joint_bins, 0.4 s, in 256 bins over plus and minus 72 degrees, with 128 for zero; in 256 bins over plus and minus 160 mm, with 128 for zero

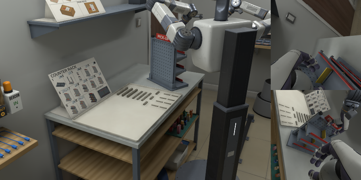R joints 113 83 -90 116 122 -75 -48, 426 -303 410, 20 -2 -98, 17 99 1, 13, tips 15 32 124, 23 61 125, 6 61 125, -10 40 66, -22 39 59. L joints 121 8 -106 98 80 -83 83, 529 -31 379, 2 23 -97, -100 5 -1, 41, tips 15 -19 124, 23 -75 125, 7 -75 125, -10 -40 66, -21 -39 60. Torso joints 770. Base. Camera -1133 999 791, 85 -34 -40, -38 -92 -2

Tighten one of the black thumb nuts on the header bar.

128 128 128 128 128 128 128 35 128 128 128 128 128 128 128 128 128 128 128 128 128 128 128 134 144 144 146 140 135 109 108 128 128 128 128 128 128 128 128 128 128 128 128 128 128 128 128 128 128 128
